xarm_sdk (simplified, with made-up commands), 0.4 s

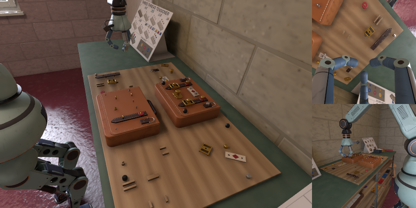R 457 -51 166, 0 0 -100, 16 99 0, 30, tips 0 -23 133, 20 11 132, -20 11 133. Base. Camera 39 -765 503, 52 58 -63, 76 -65 3
arm.set_servo_cartesian([456.6, -51.3, 166.4, 179.9, 0.0, 170.7])
arm.set_gripper_position(180)
arm.move_thumb(0.0, -23.1, 132.6)
arm.move_index(20.0, 11.3, 132.3)
arm.move_middle(-19.9, 11.4, 132.6)
base.move(0.0, 0.0, 0.0)

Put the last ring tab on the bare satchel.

arm.set_servo_cartesian([456.7, -52.0, 166.3, 179.9, 0.0, 170.7])
arm.set_gripper_position(181)
arm.move_thumb(0.0, -23.1, 132.0)
arm.move_index(20.2, 11.3, 132.3)
arm.move_middle(-20.2, 11.5, 132.7)
base.move(20.4, 47.0, 0.0)
